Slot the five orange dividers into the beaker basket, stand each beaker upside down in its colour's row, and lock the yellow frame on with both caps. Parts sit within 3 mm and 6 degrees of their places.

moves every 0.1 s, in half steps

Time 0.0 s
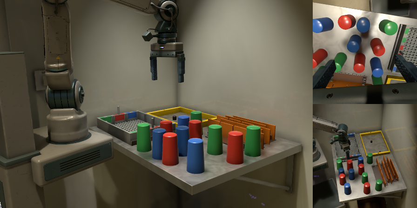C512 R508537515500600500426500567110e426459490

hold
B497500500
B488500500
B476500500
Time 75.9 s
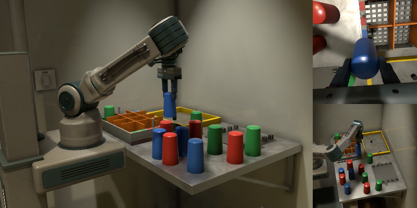C512 R510563569500600500443500582048e508499478

R431500589500500500500e514482591
R431500589e509484594
R433500587e505486596
R433500587e499488597
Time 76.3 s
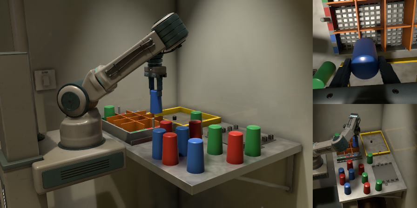C512 R495563588500600500443500582048e510496499

R434500585e495490599
R435500584e492494596
R438504581e489498594
R439506579e483502591
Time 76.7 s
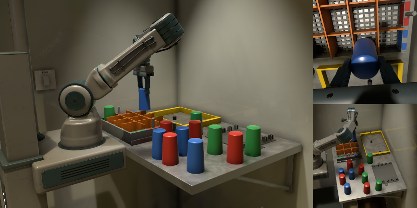C512 R481564606500600499443500582048e508494520

R443508575e481504585
R449510567e481508577
R464520548
R480532525
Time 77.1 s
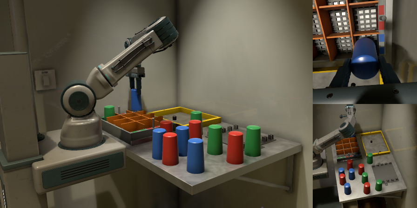C512 R471568618500600500443500582048e505496536

R494548508
R499562502e517534514
R500564500e527552514
R500554500e532564511
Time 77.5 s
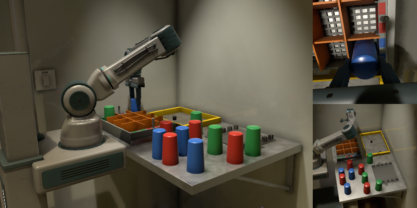C512 R471580619500600500443500582048e508503540

R501534498e525552507
hold
hold
R500500500500500500512
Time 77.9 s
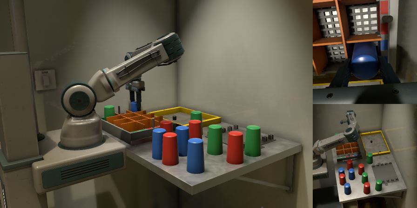C512 R471583619500600500443500582048e511509541

hold
R500500500
hold
hold
R500488500
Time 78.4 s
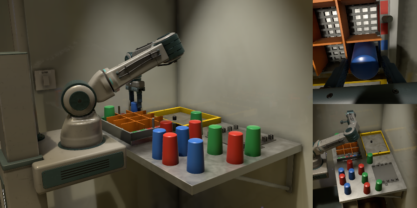C512 R471583619500600500443500582060e511509541

R500472500
R507452495
R520440485
R542442470e507480449
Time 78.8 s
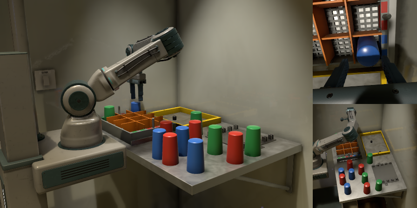C512 R474572617500600500443500582060e510505537

R566460450500500500505e518492430
R580478439e524498416
R587490434e522502415
R585496435e518508417
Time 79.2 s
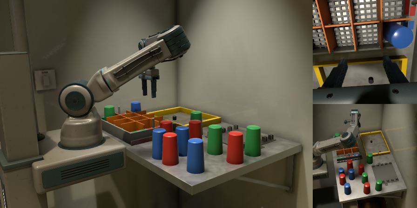C512 R491568604500600500443500582065e514504521

R587500434e514510419
R587500434e510512421
R585500435e507514424
R585500435e504514428
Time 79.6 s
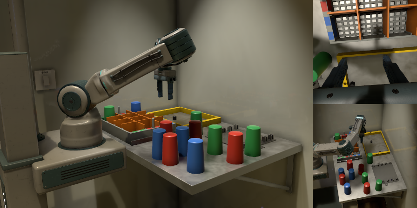C512 R510568590500600500443500582065e517507503

R588500435e503516433
R588500435e500516436
R585502435e498516442
R584508437e497516449
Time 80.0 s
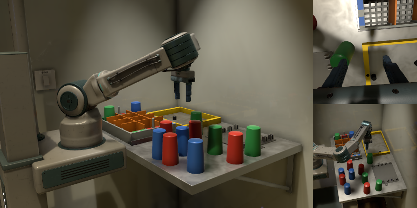C512 R528568576500600500443500582065e517510489

R579518440e498520455
R560526454e497512469
R537530473e493494484
R514524488e494486495
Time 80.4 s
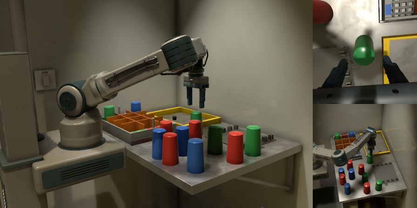C512 R540574568500600500443500582065e516512482

R504510498
R500502500
hold
hold
R500506500
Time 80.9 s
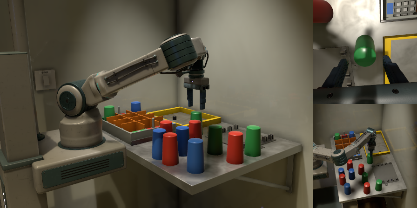C512 R540575568500600500443500582065e516511482

R500518500
R500530500
R500540500
R499540502
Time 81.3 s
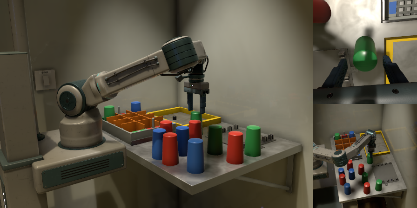C512 R540581568500600500443500582065e517514482

R500532500e502504504
R500518500e499496504
hold
R500502500
